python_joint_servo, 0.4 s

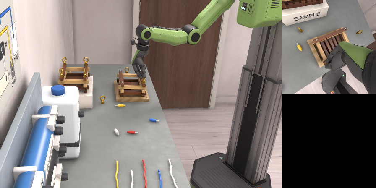R joints 40 3 63 -103 79, 604 -171 128, -9 56 -82, 13 -81 -57, 2, tips 14 36 125, 21 53 124, 5 53 125, -10 40 66. Torso joints 871. Base. Camera 1398 1189 784, -45 -78 -43, -87 48 5
arm.servo_j([0.695, 0.057, 1.108, -1.797, 1.379])
arm.gripper.move(0.002)
arm.move_thumb(0.014, 0.036, 0.125)
arm.move_index(0.021, 0.053, 0.124)
arm.move_middle(0.005, 0.053, 0.125)
arm.move_ring(-0.010, 0.040, 0.066)
torso.move(0.871)
base.move(0.000, 0.000, 0.000)

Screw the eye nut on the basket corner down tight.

arm.servo_j([0.594, 0.035, 1.285, -1.881, 2.253])
arm.gripper.move(0.000)
arm.move_thumb(0.019, 0.052, 0.119)
arm.move_index(0.021, 0.051, 0.123)
arm.move_middle(0.005, 0.048, 0.123)
